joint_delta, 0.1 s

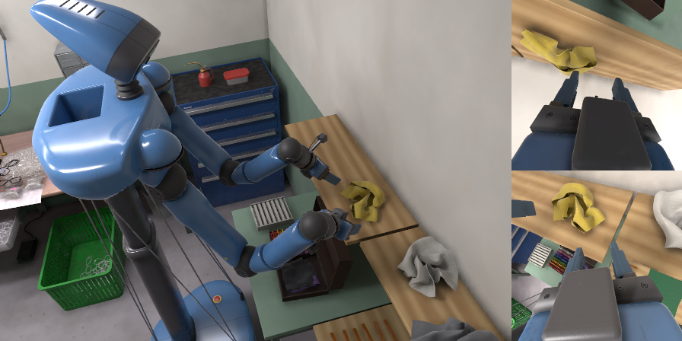R joints 35 30 115 49 -111 -34, 574 -366 553, 65 40 -65, 53 -85 0, 50. L joints -46 46 88 -34 -105 -142, 603 -148 560, 66 11 -75, -17 99 0, 64. Torso joints 841. Base. Camera 201 -1064 1463, 12 75 -66, 97 -24 -9

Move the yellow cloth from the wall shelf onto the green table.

L499501501499499500486 B500500500
